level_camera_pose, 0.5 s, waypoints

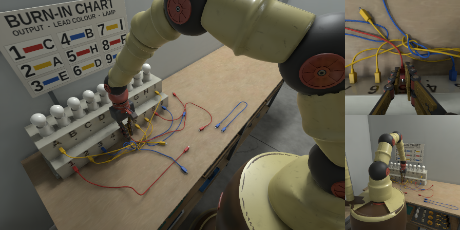R -193 646 529, 2 100 -2, -66 0 -75, 12. Base. Camera 688, 2 70 72, 100 -2 0
R452661382502600498434500425012 B500500500

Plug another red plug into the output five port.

R454662381502600499434500425000
